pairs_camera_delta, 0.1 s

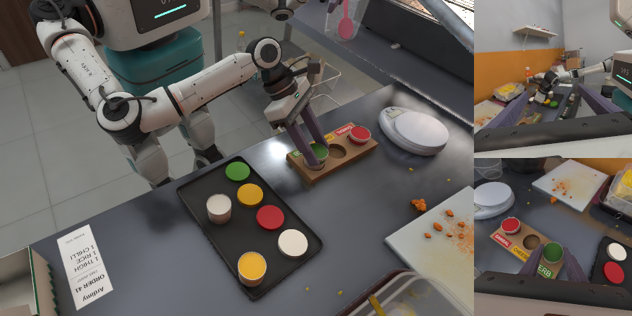R 189 -13 703, 53 76 38, -53 64 -56, 49. L 158 -377 709, -51 72 -47, -86 -41 30, 128. Base. Camera 580, 1 -65 -76

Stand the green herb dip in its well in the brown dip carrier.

R: position x=+0 y=+7 z=+8 rotation rx=-0.1 ry=+0.0 rz=-0.1 grip=-3 | L: position x=+0 y=+0 z=+0 | base forward=+0 left=+0 turn_left=+0.0
